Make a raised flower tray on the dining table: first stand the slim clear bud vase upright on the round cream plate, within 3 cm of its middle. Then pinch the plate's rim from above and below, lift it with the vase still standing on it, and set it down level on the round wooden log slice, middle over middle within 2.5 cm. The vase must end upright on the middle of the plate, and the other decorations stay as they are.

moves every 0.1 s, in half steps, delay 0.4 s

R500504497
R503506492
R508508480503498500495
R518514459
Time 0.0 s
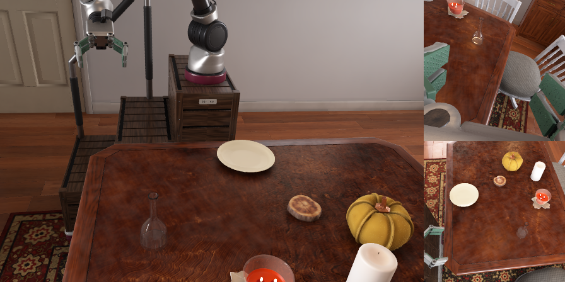C531 R424591508523549416404497472112

R531522438506496500493
R545530415508496503500
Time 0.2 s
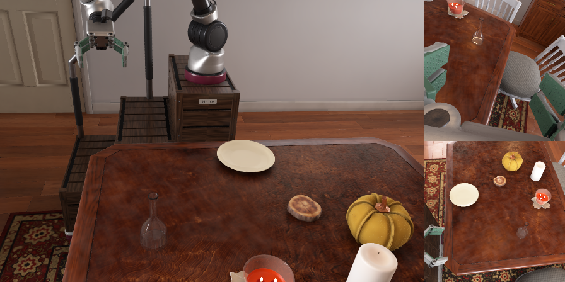C531 R424591508523549416404497472112

R555534397511494503493
R559538387511494503500
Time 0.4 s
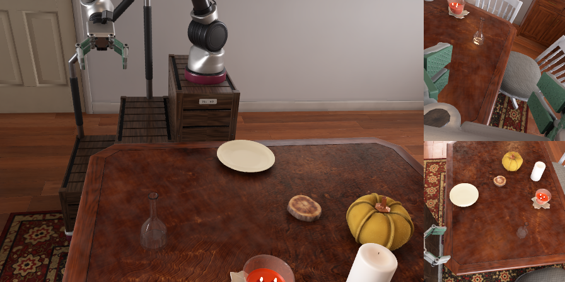C531 R426592504524550417404497471107

R561540383510494501494
R562538384508494503500
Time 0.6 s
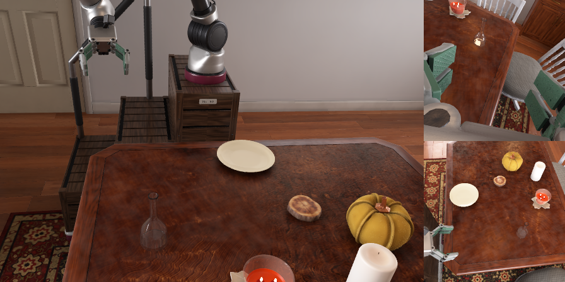C531 R430595496525552418405498469100

R562538384508494503494
R561540385510494504500
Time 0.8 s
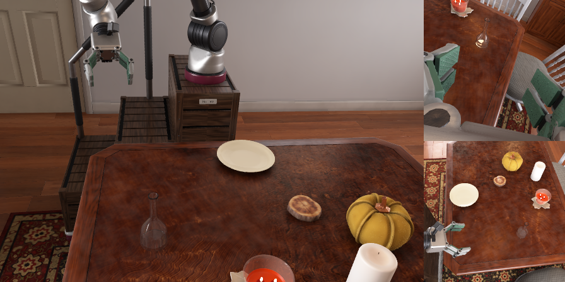C531 R436598485527556421406498467094

R561542385510494504495
R558544388510494504500
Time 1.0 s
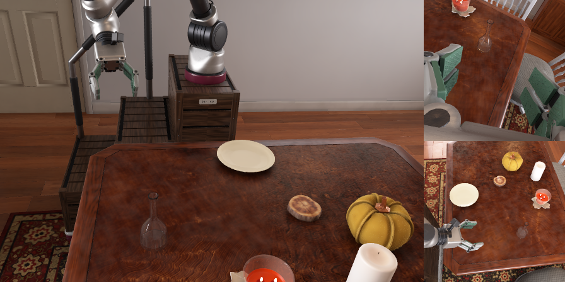C531 R442602473528558424407499464089

R556546392508494503497
R554550398508494503500
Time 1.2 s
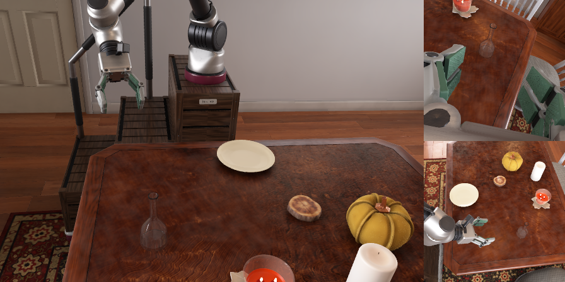C531 R448606462530561427408499462083

R551556404507494504500
R544560414507496504500
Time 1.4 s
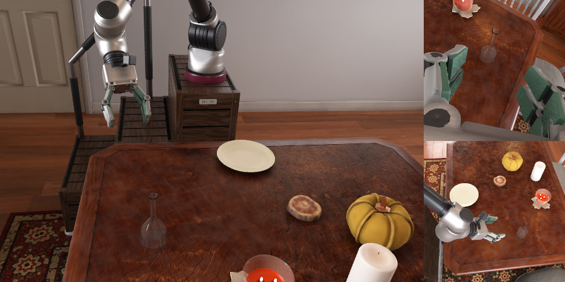C531 R453609453530564429408499460079

R538562425506496503500
R527552442504498501500
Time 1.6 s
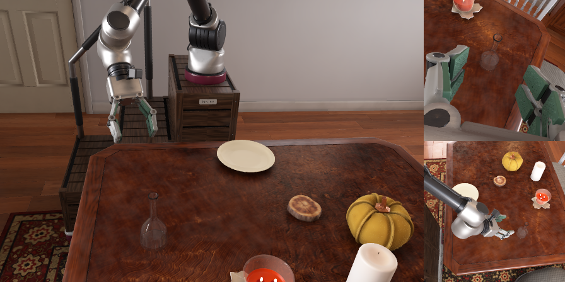C531 R459615440532567433410500457076

R517538460503498503500
R508520477
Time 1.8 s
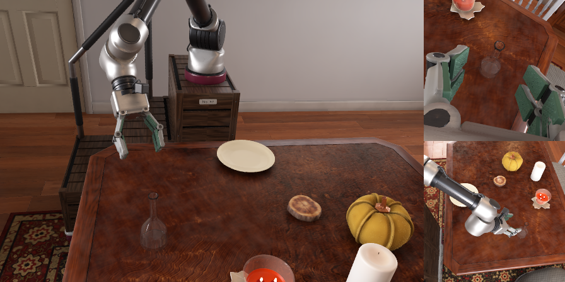C531 R464620431532569435410500455076

hold
hold
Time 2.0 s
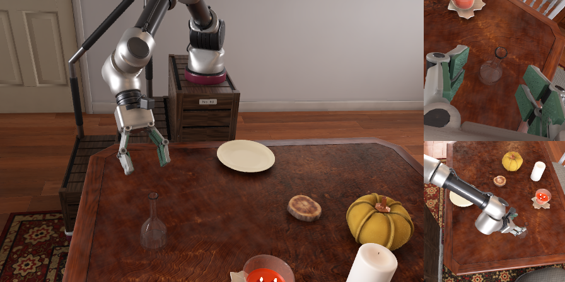C531 R467626425533571437411501454076

R497504497
hold
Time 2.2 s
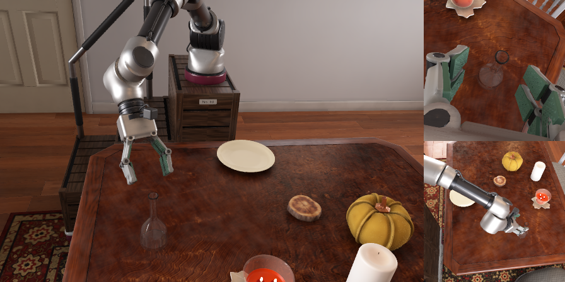C531 R469628423532572438411500454076

hold
R497506494
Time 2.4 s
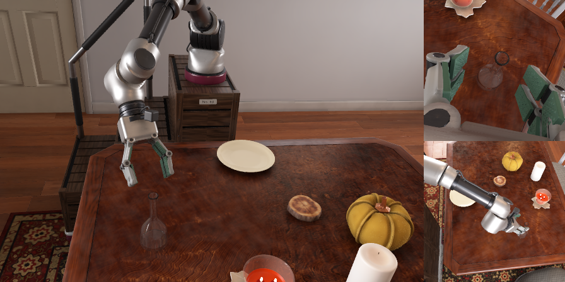C531 R469628423532571438411500454076

R496508493
hold
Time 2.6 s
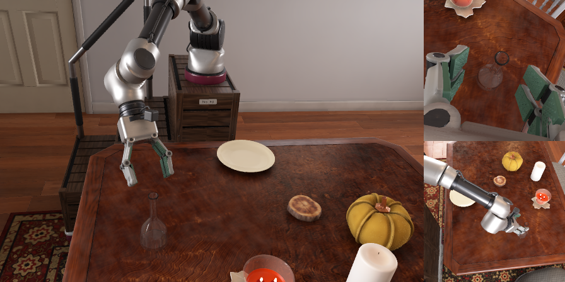C531 R468628423532571438411500454076

hold
hold
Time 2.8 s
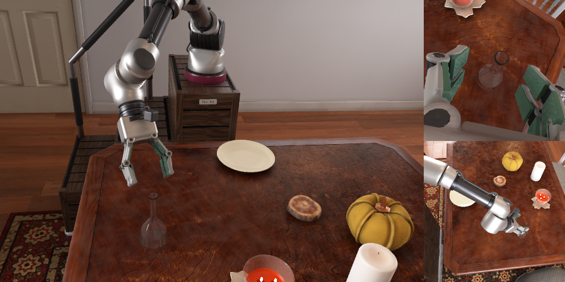C531 R468628423532571438411500454076

R500510489501500499496
R501518482501500499487
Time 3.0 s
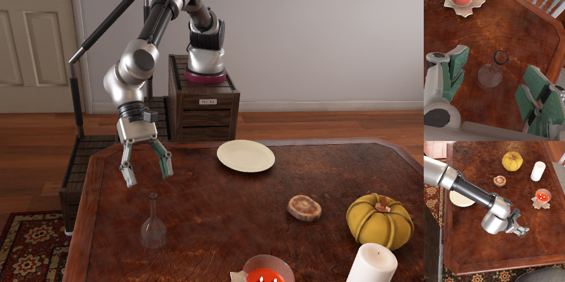C531 R468629422532571438411500454076

R506530472
R508536466500500500481
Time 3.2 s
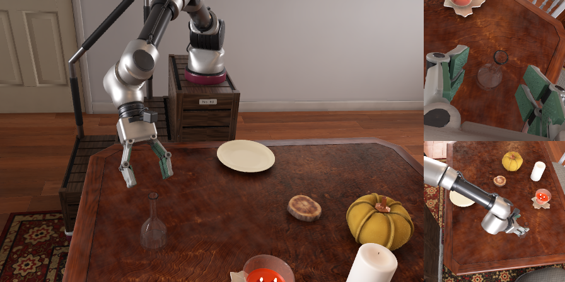C531 R468629422532571438411500454076

R513542462
R514540463499500501495
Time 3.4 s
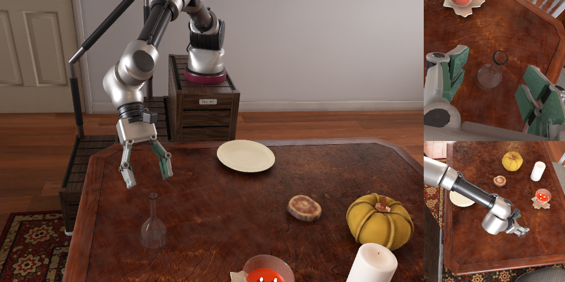C531 R468630421532572438411500454073

R513532470
R507522479
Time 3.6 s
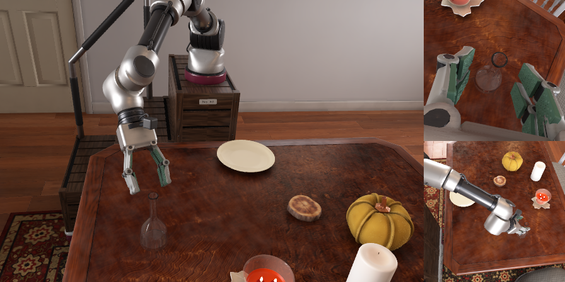C531 R469633418533572438411501454055

R503512489
hold
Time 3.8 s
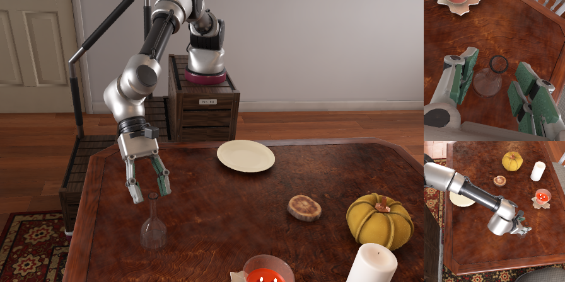C531 R471637415532572438411500454050

hold
R499504496
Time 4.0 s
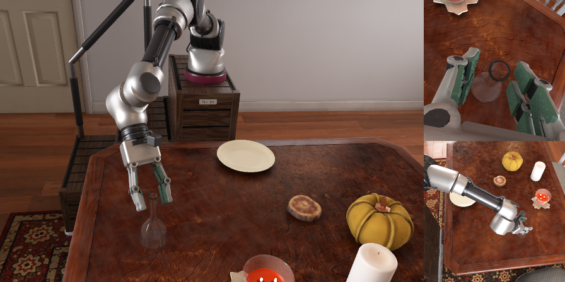C531 R472640413532572438411500454050

hold
hold
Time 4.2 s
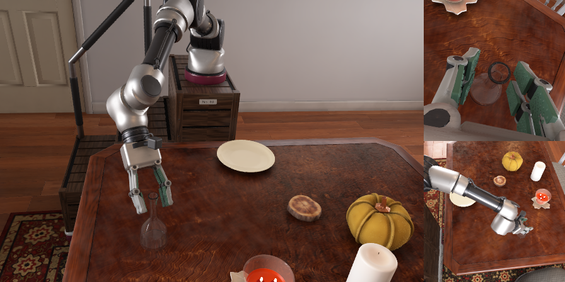C531 R472640413532572438411500454050

hold
R500502494
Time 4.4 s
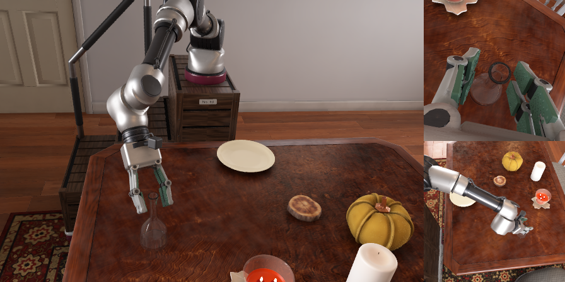C531 R472640413532571438411500454050

hold
hold
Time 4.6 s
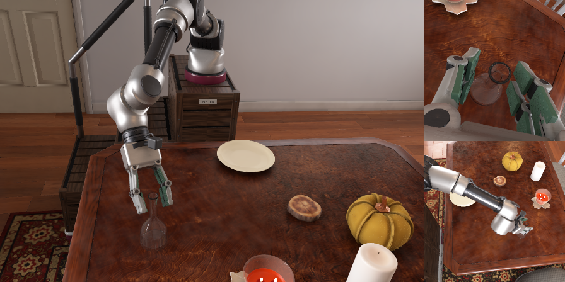C531 R472640413532571438411500454050

hold
R499504496501500499460
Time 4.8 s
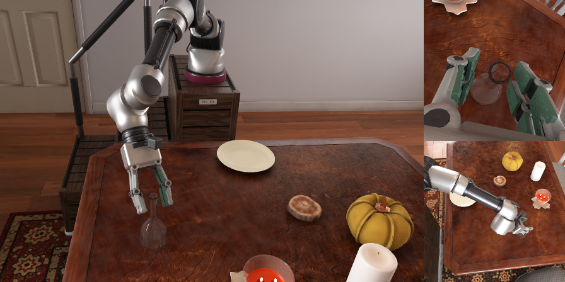C531 R472640413532571438411500454050

R499504496501500499460
R499504496500500500460
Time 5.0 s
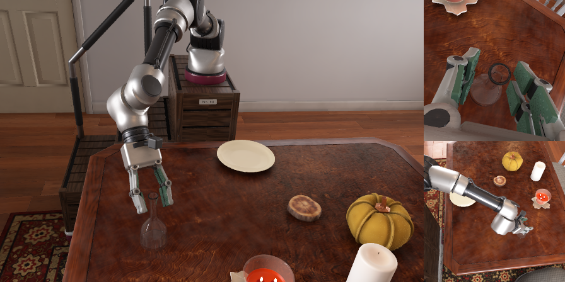C531 R472640412532571438411500454050

hold
R499502496500500500460
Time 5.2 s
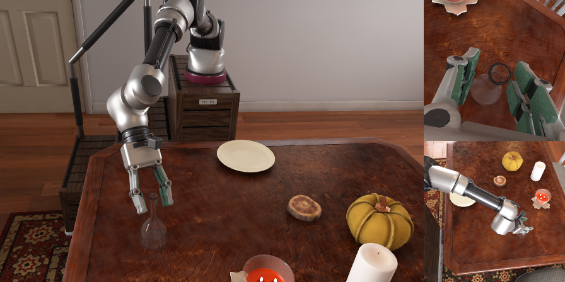C531 R472640412532571438411500454050

R499502496500500500476
hold
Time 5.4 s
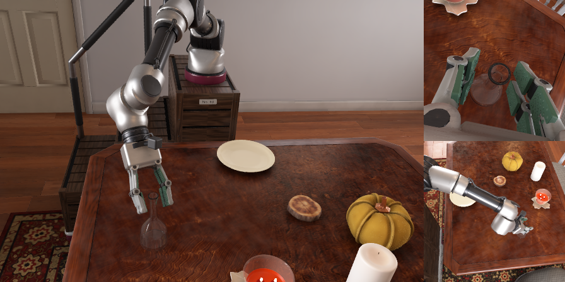C531 R472640412532571438411500454045

hold
R501498499
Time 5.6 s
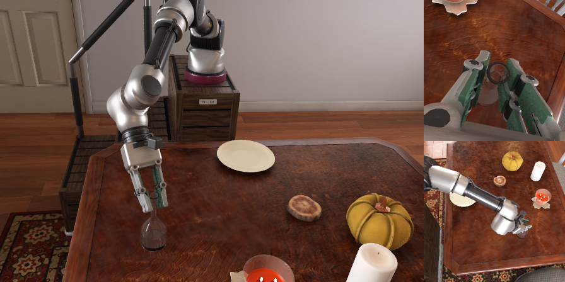C531 R472640412532571438411500454023

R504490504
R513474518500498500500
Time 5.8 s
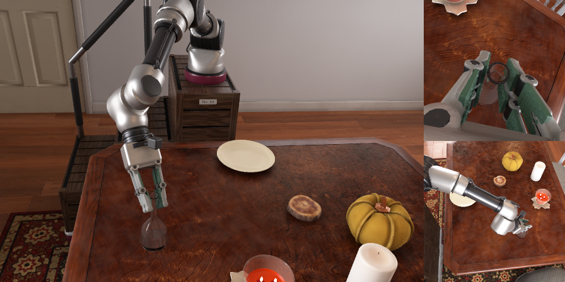C531 R472640412532571438411500454023

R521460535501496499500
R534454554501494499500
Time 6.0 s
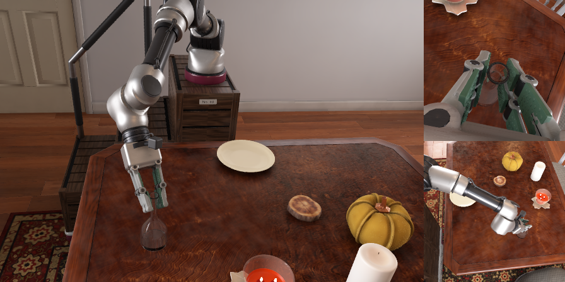C531 R472640413532571438411500454023

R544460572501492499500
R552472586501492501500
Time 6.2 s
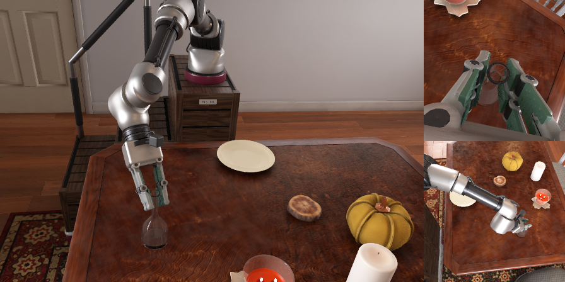C531 R473637414532571438411500454024

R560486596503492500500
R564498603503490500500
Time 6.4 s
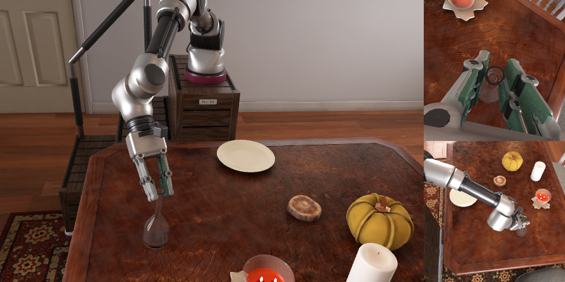C531 R475633418533571438412500453024

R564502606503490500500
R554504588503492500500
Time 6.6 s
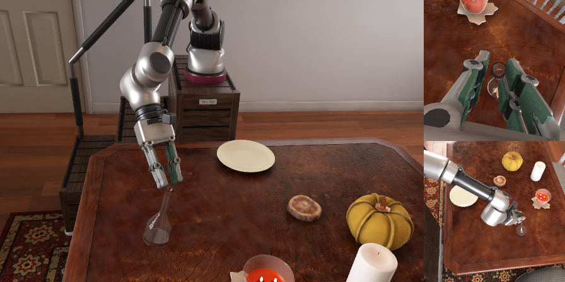C531 R482628428535571438413499450024

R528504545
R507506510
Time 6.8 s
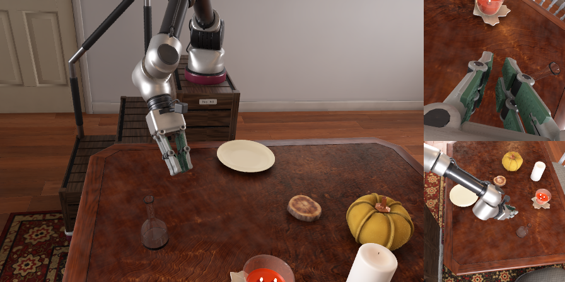C531 R489628439536571439415499448000

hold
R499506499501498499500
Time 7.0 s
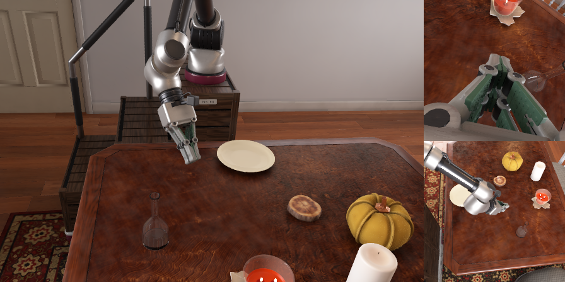C531 R494627447537571440416499446000

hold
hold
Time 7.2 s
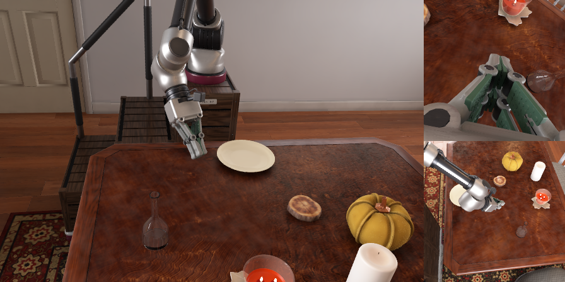C531 R496627450538571441416499446000

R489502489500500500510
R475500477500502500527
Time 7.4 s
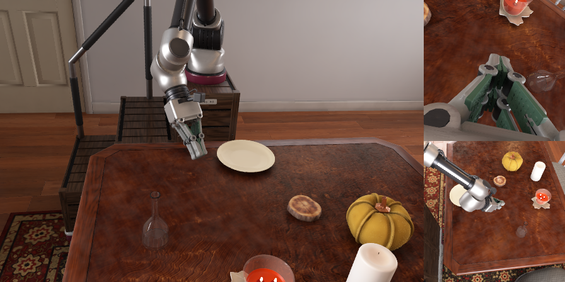C531 R496628450538571441417500445000

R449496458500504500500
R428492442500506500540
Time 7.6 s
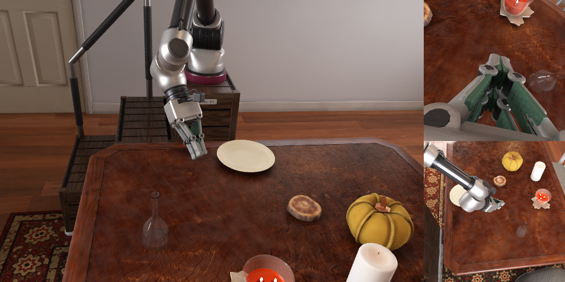C531 R496628450539571441417500445000

R409490427500508500535
R402494417500510500533
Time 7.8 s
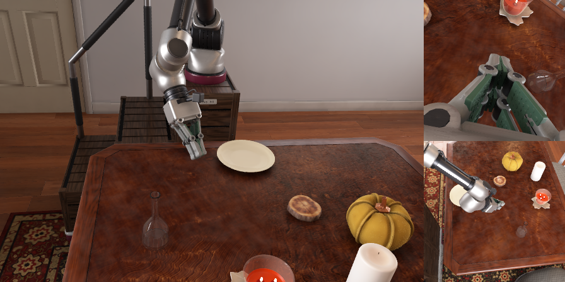C531 R495628450538571441417500445000

R411502414500510500500
R428510420500510500507
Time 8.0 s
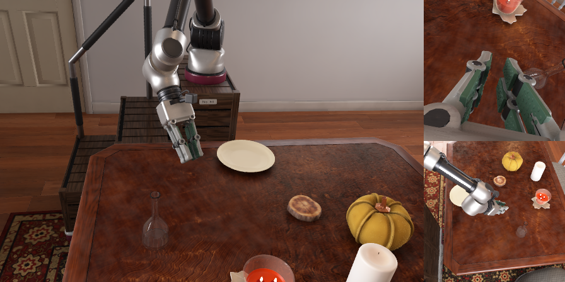C531 R487627444537571441415500447039

R460518438500508500500
R484520459
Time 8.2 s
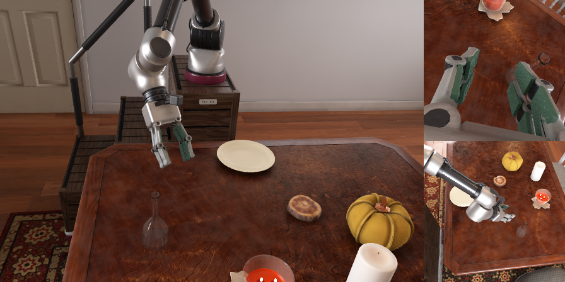C531 R477625436536571440414500449068

R499516479497504500500
hold
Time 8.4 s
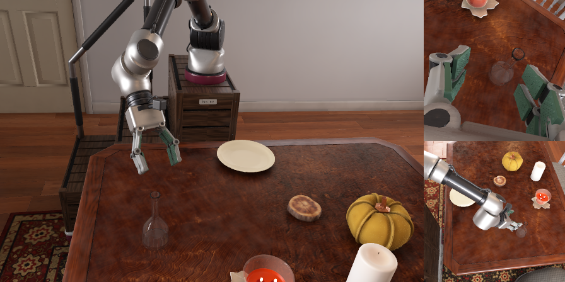C531 R469626429534572439412500452075

hold
hold
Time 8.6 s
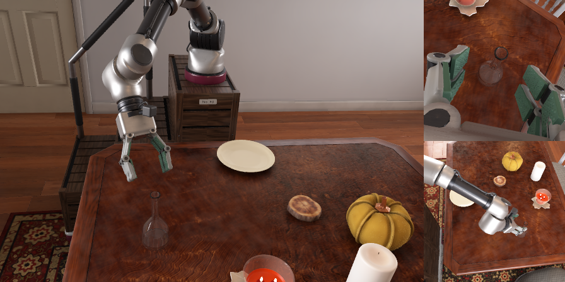C531 R467628424533572439412501453075

hold
hold
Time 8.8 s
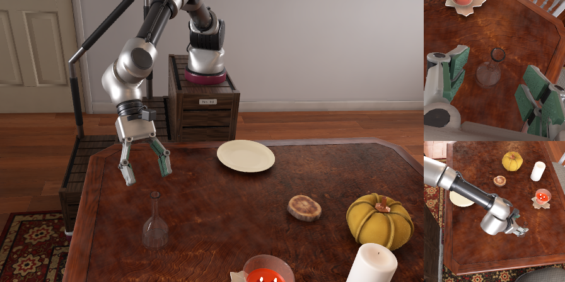C531 R467628424532571438411500454075

R501502496
hold
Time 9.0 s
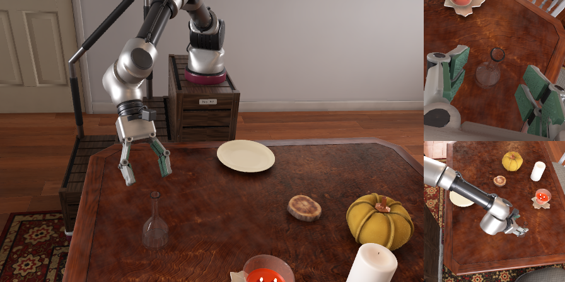C531 R467628424532571437411500454075

hold
hold
